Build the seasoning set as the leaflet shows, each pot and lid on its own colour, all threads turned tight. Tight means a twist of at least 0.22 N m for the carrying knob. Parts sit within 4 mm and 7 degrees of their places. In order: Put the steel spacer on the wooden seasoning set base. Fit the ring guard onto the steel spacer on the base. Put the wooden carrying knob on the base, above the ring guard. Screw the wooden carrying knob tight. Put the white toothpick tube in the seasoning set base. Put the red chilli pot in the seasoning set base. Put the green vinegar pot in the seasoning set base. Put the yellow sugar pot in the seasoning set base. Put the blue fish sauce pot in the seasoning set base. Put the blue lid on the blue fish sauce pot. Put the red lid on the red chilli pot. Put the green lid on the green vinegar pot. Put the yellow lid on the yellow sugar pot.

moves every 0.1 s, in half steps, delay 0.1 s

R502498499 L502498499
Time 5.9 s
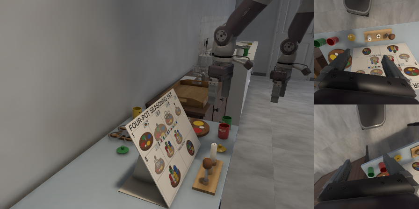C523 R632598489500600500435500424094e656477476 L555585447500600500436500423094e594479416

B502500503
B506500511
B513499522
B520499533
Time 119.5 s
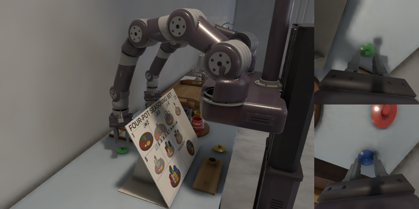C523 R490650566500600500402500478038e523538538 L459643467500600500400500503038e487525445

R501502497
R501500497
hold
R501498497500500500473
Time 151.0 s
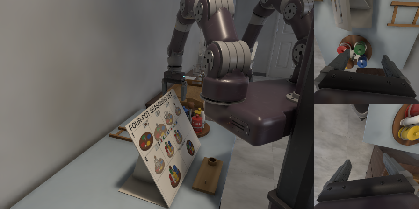C523 R606608540500600500400500501094e616493502 L518608515500600500415500552094e530502467

hold
hold
hold
hold
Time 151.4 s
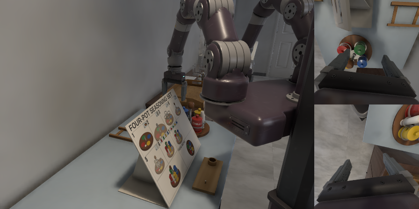C523 R606608540500600500400500501094e616493502 L518608515500600500415500552094e530502467

done
